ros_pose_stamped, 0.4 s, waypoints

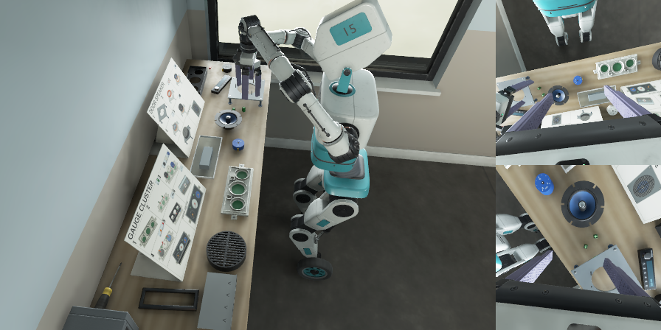R 478 -276 151, -5 9 -99, 78 -62 -10, 128. L 441 1 368, 0 0 -100, 0 100 0, 128. Base. Camera 275 1172 1225, 9 -66 -75, -99 -16 3
right_pose: {position: {x: 0.4781, y: -0.2758, z: 0.1510}, orientation: {x: -0.900, y: -0.432, z: 0.003, w: 0.052}}
right_gripper: {position: 0.1280}
left_pose: {position: {x: 0.4408, y: 0.0012, z: 0.3681}, orientation: {x: 0.001, y: -1.000, z: 0.000, w: 0.000}}
left_gripper: {position: 0.1280}
base: {forward: 0.0000, left: 0.0000, turn_left: 0.000}

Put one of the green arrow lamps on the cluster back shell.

right_pose: {position: {x: 0.4981, y: -0.2746, z: 0.1540}, orientation: {x: -0.912, y: -0.410, z: -0.004, w: -0.004}}
left_pose: {position: {x: 0.4408, y: 0.0008, z: 0.3691}, orientation: {x: 0.001, y: -1.000, z: 0.000, w: 0.000}}
